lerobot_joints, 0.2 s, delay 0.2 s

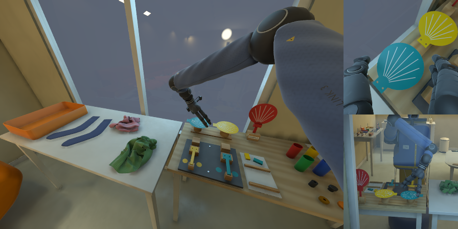R joints 121 -10 -130 77 -74 13 -55, 909 83 123, 38 -39 -84, -72 -70 0, 152, tips 0 -92 177, 15 91 178, -15 90 178. Torso joints 518. Camera 142 30 579, 81 30 -50, 34 -94 0
{"j1.pos": 120.7, "j2.pos": -10.4, "j3.pos": -130.0, "j4.pos": 77.0, "j5.pos": -74.5, "j6.pos": 13.4, "j7.pos": -54.7, "grip.pos": 100, "thumb_x.pos": 0.0, "thumb_y.pos": -91.8, "thumb_z.pos": 176.8, "index_x.pos": 15.2, "index_y.pos": 90.5, "index_z.pos": 178.0, "middle_x.pos": -15.2, "middle_y.pos": 90.4, "middle_z.pos": 177.9, "t1.pos": 518.1}

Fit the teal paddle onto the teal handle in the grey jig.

{"j1.pos": 118.2, "j2.pos": -10.7, "j3.pos": -130.7, "j4.pos": 77.1, "j5.pos": -73.6, "j6.pos": 11.4, "j7.pos": -53.4, "grip.pos": 100, "thumb_x.pos": 0.0, "thumb_y.pos": -91.7, "thumb_z.pos": 176.9, "index_x.pos": 15.2, "index_y.pos": 90.7, "index_z.pos": 177.9, "middle_x.pos": -15.2, "middle_y.pos": 90.7, "middle_z.pos": 177.8, "t1.pos": 518.2}
